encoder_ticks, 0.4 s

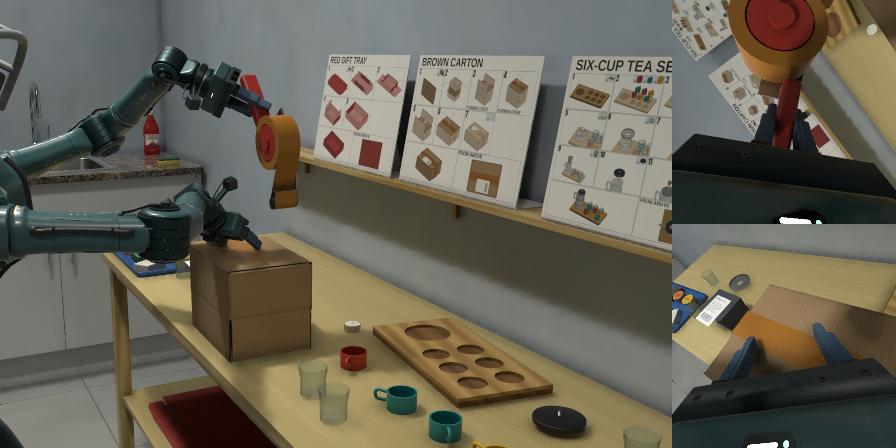R joints 85 8 -89 81 -131 45 47, 587 147 208, 61 55 -57, 68 -74 0, 78. L joints 104 28 -65 87 -122 74 -91, 624 81 503, 86 -26 -43, -11 74 -66, 22. Torso joints 361. Base. Camera 163 -1493 616, 36 91 -21, 93 -37 1
3020,2134,1033,2972,553,2562,2581,78,3232,2366,1306,3037,658,2886,1017,22,361,0,0,2048

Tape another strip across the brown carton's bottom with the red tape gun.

3016,2128,1026,2961,565,2564,2572,78,3301,2143,1209,2859,631,2954,956,0,360,0,0,2048
